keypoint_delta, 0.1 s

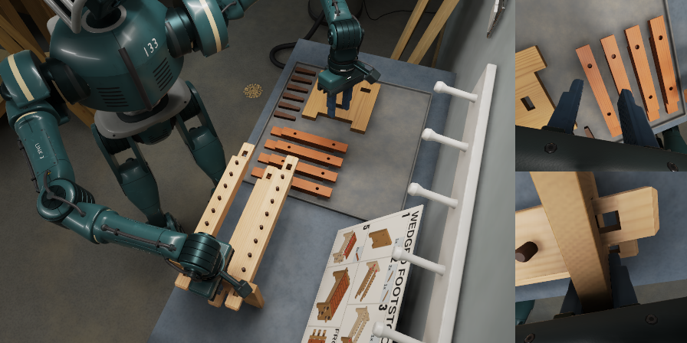R -143 903 264, 3 100 6, -37 7 -93, 18. L 153 854 695, 1 98 -21, -82 -12 -56, 39. Base. Camera 1863, -6 86 51, 100 7 0

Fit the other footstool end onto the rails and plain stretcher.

R495504491499498496512498529 L524511541508503507497501521 B500500500
